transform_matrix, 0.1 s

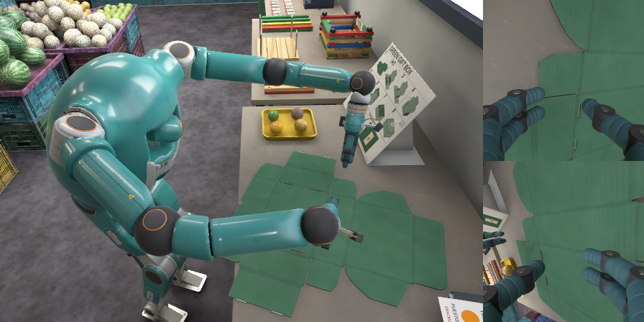R 655 -88 107, 2 70 -71, -8 -71 -70, 39, tips 0 -29 145, 12 28 147, -12 28 147. L 655 199 89, 0 -38 -93, 1 -93 38, 39, tips 0 29 146, 12 -28 147, -12 -28 147. Base. Camera 697 -707 790, -31 71 -63, 93 37 -4
right matrix: 0.997 -0.079 0.025 0.655 -0.074 -0.707 0.703 -0.088 -0.038 -0.703 -0.710 0.107; gripper: 0.039; thumb: 0.000 -0.029 0.145; index: 0.012 0.028 0.147; middle: -0.012 0.028 0.147
left matrix: 1.000 0.008 0.001 0.655 0.008 -0.926 -0.379 0.199 -0.002 0.379 -0.926 0.089; gripper: 0.039; thumb: 0.000 0.029 0.146; index: 0.012 -0.028 0.147; middle: -0.012 -0.028 0.147
base: 0.000 0.000 0.000

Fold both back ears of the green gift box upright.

right matrix: 0.999 -0.026 0.021 0.660 -0.034 -0.817 0.576 -0.132 0.002 -0.577 -0.817 0.096; gripper: 0.040
left matrix: 1.000 0.008 0.002 0.656 0.008 -0.926 -0.378 0.200 -0.002 0.378 -0.926 0.090; gripper: 0.040; thumb: 0.000 0.029 0.145
